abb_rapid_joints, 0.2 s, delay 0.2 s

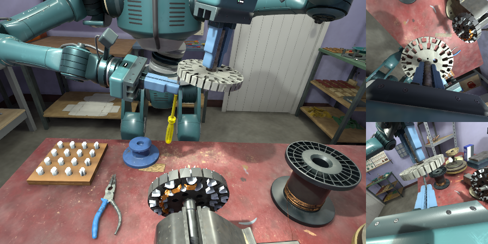R joints 65 39 -80 109 -51 20 -51, 426 66 258, 8 98 -17, 98 -11 -16, 3. L joints 96 42 -75 104 -77 100 -73, 434 143 320, -1 -13 -99, 67 -74 9, 17. Torso joints 390. Base. Camera 844 77 432, -85 3 -53, 0 100 4
T_ROB_R: MoveAbsJ [64.7,39.1,-80.2,109.0,-51.2,19.9,-51.2], vmax, fine, tool0;
T_ROB_R: g_MoveTo 3.2;
T_ROB_L: MoveAbsJ [96.0,41.5,-75.3,103.7,-76.9,100.3,-72.8], vmax, fine, tool0;
T_ROB_L: g_MoveTo 17.0;
Set_torso [390.4];
Set_base [0.0,0.0,0.0];

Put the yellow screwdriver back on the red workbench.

T_ROB_R: MoveAbsJ [66.5,37.9,-81.1,106.8,-51.6,21.0,-50.2], vmax, fine, tool0;
T_ROB_R: g_MoveTo 0.3;
T_ROB_L: MoveAbsJ [96.8,41.7,-75.8,103.7,-76.0,100.2,-63.8], vmax, fine, tool0;
T_ROB_L: g_MoveTo 0.0;
Set_torso [391.9];
Set_base [-0.1,0.2,0.0];
